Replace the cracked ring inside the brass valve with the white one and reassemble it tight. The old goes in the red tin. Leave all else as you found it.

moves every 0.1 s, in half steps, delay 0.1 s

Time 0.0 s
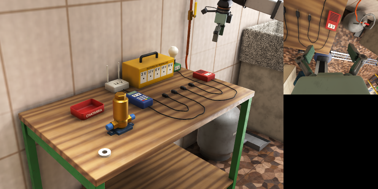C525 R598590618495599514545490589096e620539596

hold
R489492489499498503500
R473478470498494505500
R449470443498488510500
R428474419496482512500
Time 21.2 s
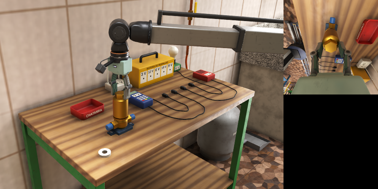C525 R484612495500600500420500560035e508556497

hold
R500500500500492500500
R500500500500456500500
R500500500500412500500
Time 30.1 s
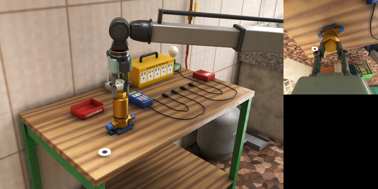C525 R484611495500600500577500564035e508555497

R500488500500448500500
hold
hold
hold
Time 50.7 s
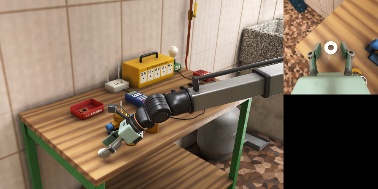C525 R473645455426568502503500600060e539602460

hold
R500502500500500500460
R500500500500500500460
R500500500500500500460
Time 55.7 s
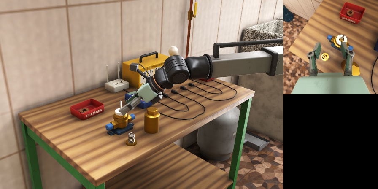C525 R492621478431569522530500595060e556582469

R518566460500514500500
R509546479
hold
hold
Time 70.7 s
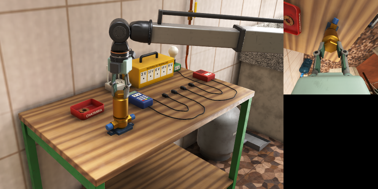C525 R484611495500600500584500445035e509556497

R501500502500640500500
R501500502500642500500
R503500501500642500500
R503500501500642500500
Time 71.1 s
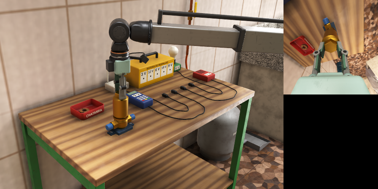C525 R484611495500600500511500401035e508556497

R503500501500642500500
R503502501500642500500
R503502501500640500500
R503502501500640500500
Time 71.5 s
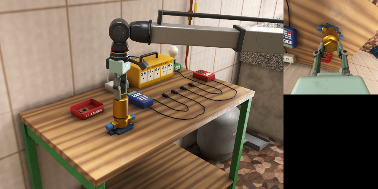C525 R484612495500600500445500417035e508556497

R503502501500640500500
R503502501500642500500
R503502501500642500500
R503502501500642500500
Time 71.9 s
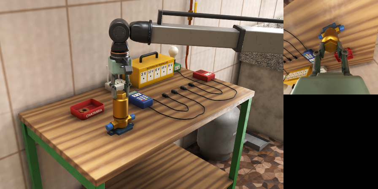C525 R484612495500600500402500480035e508556497

R503502501500642500500
R501502502500640500500
R501502502500640500500
R501502502500640500500
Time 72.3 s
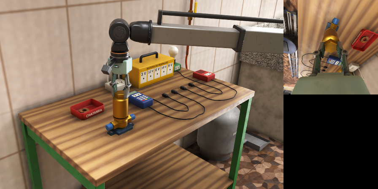C525 R484612495500600500422500563035e508556497

R500502500500634500500
R500502500500598500500
R500504500500556500515
hold
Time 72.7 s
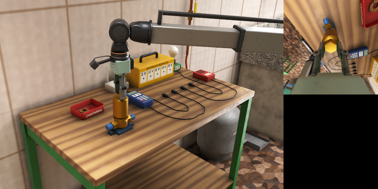C525 R484612495500600500471500596037e508556497

hold
hold
R500500500500492500500
R500500500500456500500
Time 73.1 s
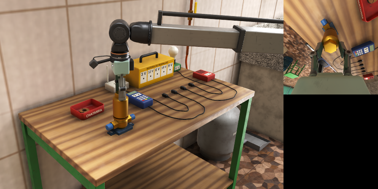C525 R484612495500600500474500597050e508557497

R500500500500412500500
R500500500500378500500
R500500500500362500500
R500500500500358500500
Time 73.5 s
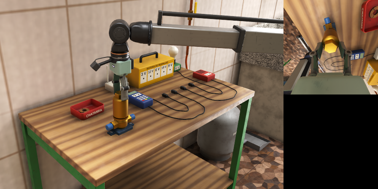C525 R484612495500600500433500574050e508557497

R500498500500356500500
R500498500500356500500
R500498500500356500500
R500500500500356500500
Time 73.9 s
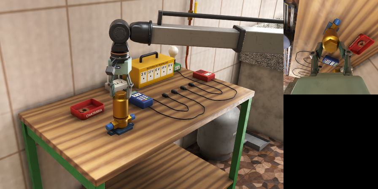C525 R484612495500600500400500504050e509557497

R500500500500356500500
R500500500500356500500
R500500500500356500500
R500500500500356500500
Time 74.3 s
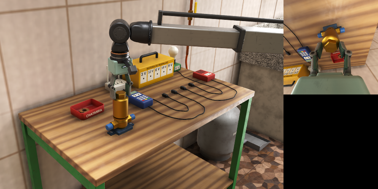C525 R484612495500600500428500431050e509557497

R500500500500356500500
R500500500500356500500
R500500500500356500500
R500500500500354500500
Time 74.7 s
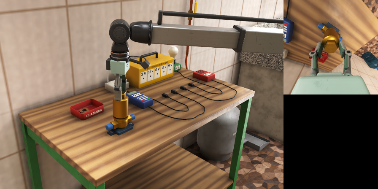C525 R484612495500600500500500400050e509557497

R500500500500354500500
R500500500500356500500
R500500500500356500500
R500500500500356500500
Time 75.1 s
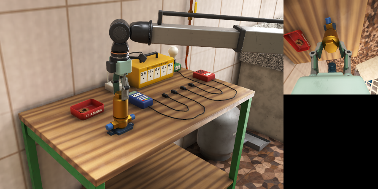C525 R484612495500600500572500431050e509557497

R500500500500356500500
R500500500500356500500
R500500500500356500500
R500500500501356502500
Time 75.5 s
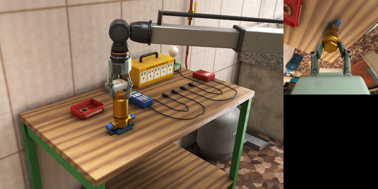C525 R484612495500600500600500504050e508557497

R500500500501362502500
R500498500500400500500
R500498500500442500500
hold
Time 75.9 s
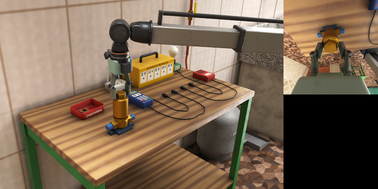C525 R484612495500600500575500567050e509556497

hold
hold
hold
R500500500500502500460
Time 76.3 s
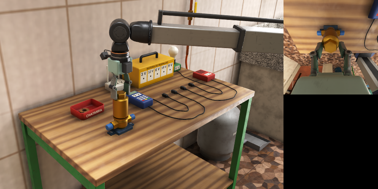C525 R484612495500600500570500571050e509556497

R500500500500502500460
R500502500500500500460
R503502501500500500464
hold
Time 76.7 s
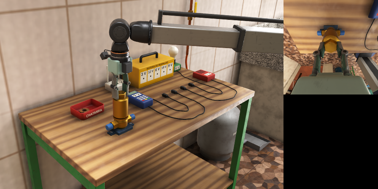C525 R484612495500600500571500571035e509556497

hold
R503502501500524500500
R503502501500566500500
R503502501500608500500
R503502501500632500500
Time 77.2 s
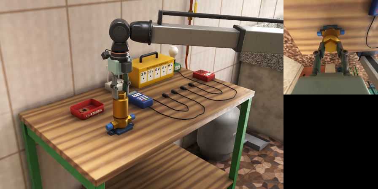C525 R484612495500600500583500556035e509556497

R503502501500642500500
R501502502500644500500
R501502502500646500500
R501502502500646500500
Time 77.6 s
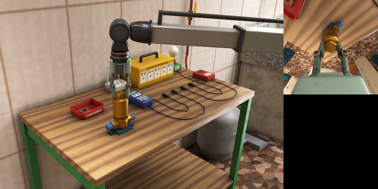C525 R484612495500600500598500483035e509556497

R501502502500646500500
R501502502500644500500
R501502502500644500500
R501502502500646500500
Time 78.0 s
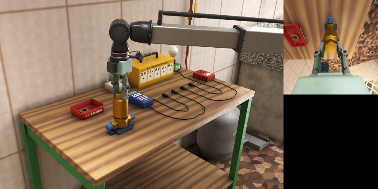C525 R484612495500600500547500412035e509556496

R501502502500646500500
R501502502500646500500
R501502502500644500500
R501502502500644500500
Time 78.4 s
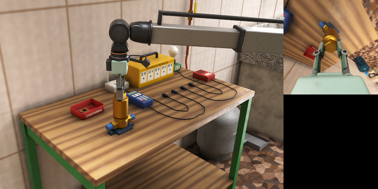C525 R484612495500600500478500402035e508557496

R501502502500644500500
R501502502500646500500
R501502502500646500500
R501502502500646500500
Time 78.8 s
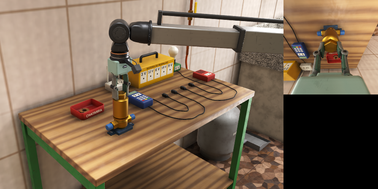C525 R484612495500600500414500448035e508557496

R501504502500644500500
R501504502500644500500
R501504502500644500500
R501504502500646500500
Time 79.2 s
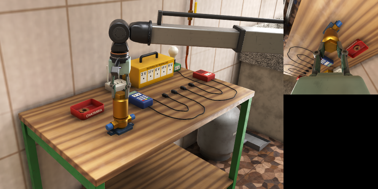C525 R484612495500600500403500526035e508557497

R501504502500646500500
R501504502500646500500
R501504502500620500500
R503504501500578500500
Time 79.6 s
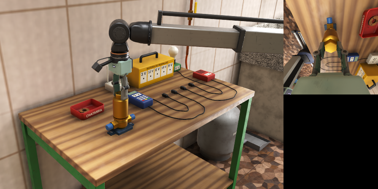C525 R484612495500600500459500591035e508557497

R503502501500538500515
hold
hold
hold
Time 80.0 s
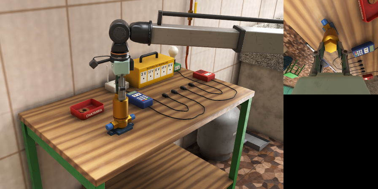C525 R484612495500600500474500597050e509557497

hold
hold
R498500501500476500500
R498500501500436500500
R500500500500398500500
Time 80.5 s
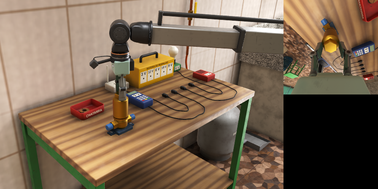C525 R484612495500600500463500593050e509557497

R500500500500376500500
R500500500500368500500
R500500500500366500500
R500500500500364500500
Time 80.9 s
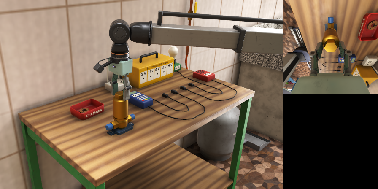C525 R484612495500600500416500555050e508557497

R500500500500364500500
R500500500500364500500
R500500500500364500500
R500500500500364500500
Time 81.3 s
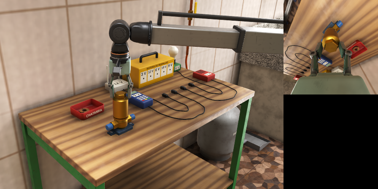C525 R484612495500600500402500483050e509557497

R500500500500364500500
R500502500500364500500
R500502500500362500500
R500500500500362500500
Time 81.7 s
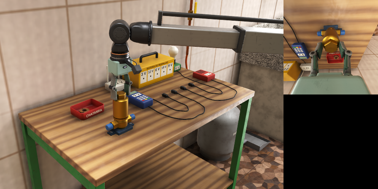C525 R484612495500600500441500420050e509557497

R500500500500364500500
R500500500500364500500
R500500500500364500500
R500500500500364500500
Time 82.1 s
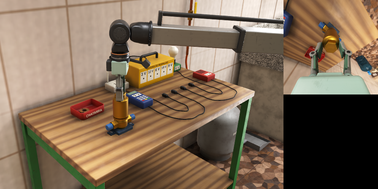C525 R484613495500600500522500402050e509557497

R500500500500364500500
R500500500500364500500
R500500500500364500500
R500500500500386500500
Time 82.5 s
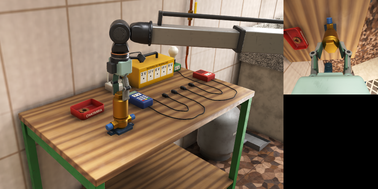C525 R484613495500600500578500437050e509557497

R500500500500426500500
hold
hold
hold
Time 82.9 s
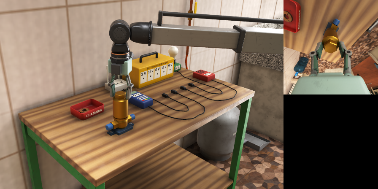C525 R484612495500600500596500474050e509557497

hold
R500500500500500500460
R500500500500500500460
R500500500500500500460
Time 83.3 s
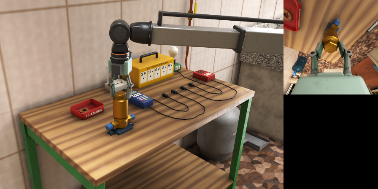C525 R484612495500600500597500474036e509557497

R500500500500500500463
hold
hold
R500500500500522500500
R500500500500564500500
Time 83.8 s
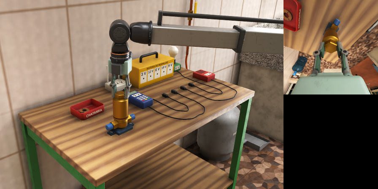C525 R484612495500600500596500472035e509557497

R500502500500602500500
R500502500500624500500
R500502500500632500500
R500502500500634500500
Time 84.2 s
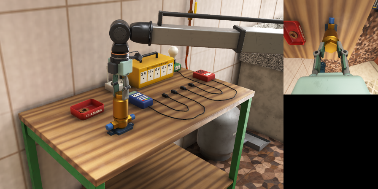C525 R484612495500600500563500422035e509557497

R500502500500636500500
R500502500500636500500
R500502500500638500500
R500502500500638500500
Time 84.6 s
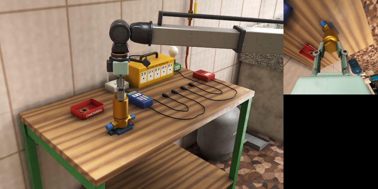C525 R484613495500600500492500400035e509557496

R499502503500636500500
R499502503500636500500
R499502503500636500500
R501502502500638500500
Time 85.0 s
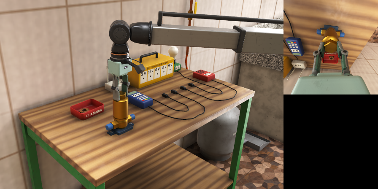C525 R484613495500600500425500433035e509557496

R501502502500638500500
R501502502500636500500
R501502502500636500500
R502502504500636500500
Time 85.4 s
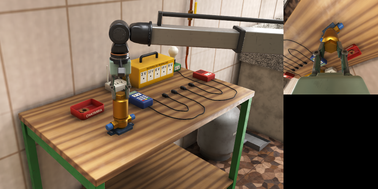C525 R484613495500600500400500503035e508557496

R502502504500638500500
R502502504500638500500
R502502504500636500500
R503502503500636500500
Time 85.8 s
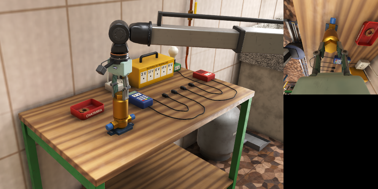C525 R483613495500600500430500572035e508557496

R503502503500614500500
R503502503500574500500
hold
hold
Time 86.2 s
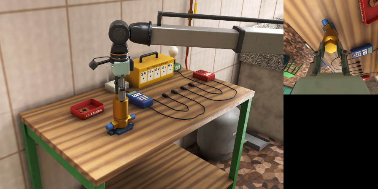C525 R483613495500600500473500596035e508557497

hold
hold
R503502501500500500515
hold
hold
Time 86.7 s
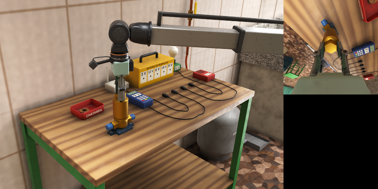C525 R483613495500600500475500597037e508557497

hold
hold
hold
R500500500500492500500
R500500500500458500500
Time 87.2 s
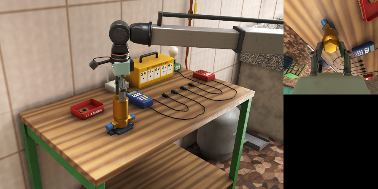C525 R484613495500600500474500597051e509558497

R500500500500418500500
R500500500500386500500
R500500500500370500500
R500500500500366500500
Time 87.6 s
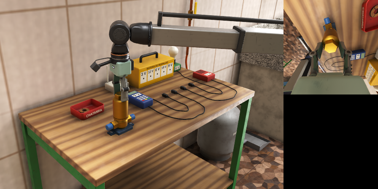C525 R484613495500600500429500570051e509558497

R500500500500364500500
R500500500500364500500
R500500500500362500500
R500500500500362500500
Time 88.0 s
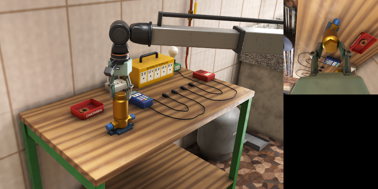C525 R484613495500600500401500511051e509558497

R500500500500364500500
R500500500500364500500
R500500500500364500500
R500500500500364500500
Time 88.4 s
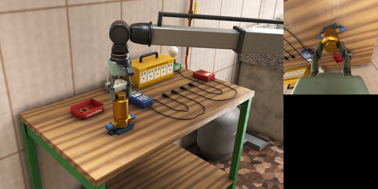C525 R484613495500600500421500439051e509558497

R500500500500364500500
R500500500500364500500
R500500500500364500500
R500500500500364500500
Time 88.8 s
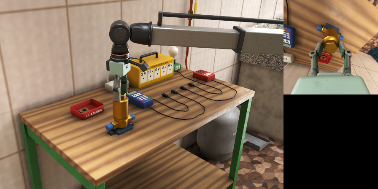C525 R484613495500600500484500401051e509558497

R500500500500362500500
R500500500500362500500
R500500500500364500500
R500500500500364500500
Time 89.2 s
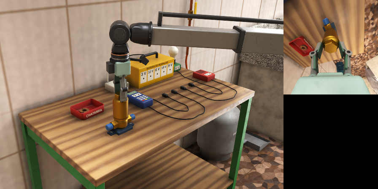C525 R484613495500600500565500424051e509558497

R500500500500370500500
R500500500500406500500
R500500500500446500500
hold
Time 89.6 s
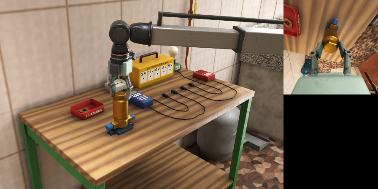C525 R484613495500600500595500469051e509558497

hold
hold
R500500500500500500460
R500500500500500500460
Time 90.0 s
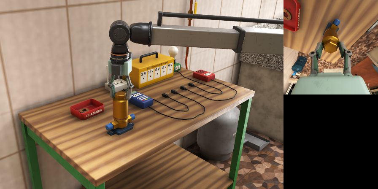C525 R484613495500600500597500474051e509558497

R500500500500500500460
hold
R500502500500500500464
hold
